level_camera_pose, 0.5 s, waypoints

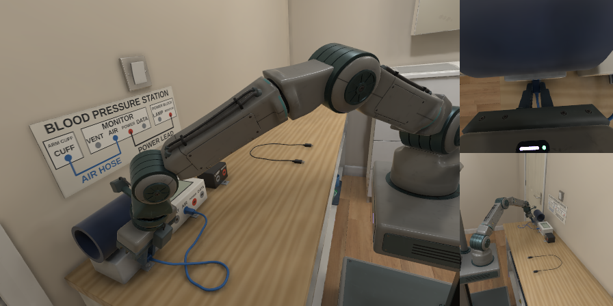R -232 371 378, -38 91 18, 45 1 89, 14. Base. Camera 1210, -5 39 92, 99 14 0
R442593345462591518545501589014 B500500500

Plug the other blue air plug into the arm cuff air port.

R442593345463591519545500589028
